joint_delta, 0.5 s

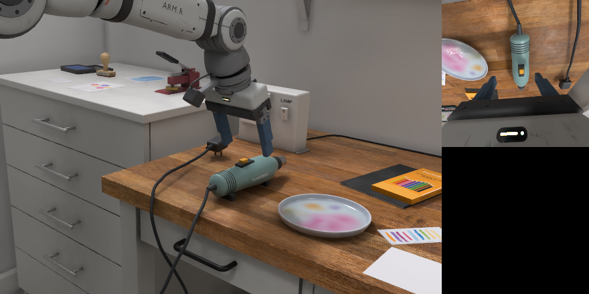R joints -89 48 56 0 54 0, 70 775 103, 1 37 -93, -100 2 0, 84. Torso joints 306. Camera 596 67 366, -61 74 -30, 76 64 3

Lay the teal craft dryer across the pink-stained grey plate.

R492535467497498510500
